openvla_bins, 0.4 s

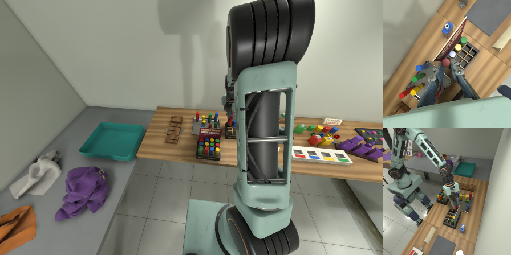R 240 -65 766, 24 42 87, 72 52 -45, 21. Base. Camera 680, 0 -65 -76

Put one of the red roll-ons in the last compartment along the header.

129 131 133 129 130 127 27 128 128 128
